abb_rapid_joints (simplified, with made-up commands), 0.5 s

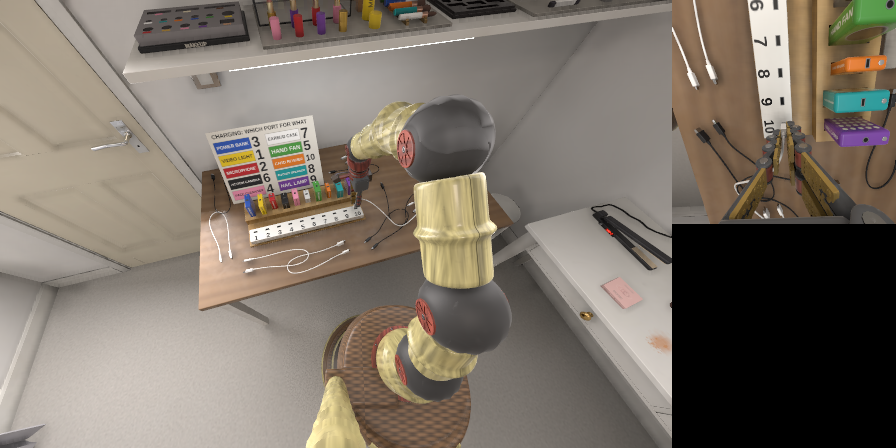R joints -13 18 24 94 -5 43 91, 590 109 83, 1 -5 -100, 97 26 0, 7. Torso joints 133. Base. Camera 45 193 828, 51 0 -86, 1 -100 0
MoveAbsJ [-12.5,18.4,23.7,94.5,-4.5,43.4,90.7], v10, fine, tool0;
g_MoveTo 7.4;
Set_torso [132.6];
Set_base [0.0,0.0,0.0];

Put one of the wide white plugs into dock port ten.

MoveAbsJ [-12.3,19.0,24.2,94.4,-4.7,42.3,90.7], v20, fine, tool0;
g_MoveTo 0.0;
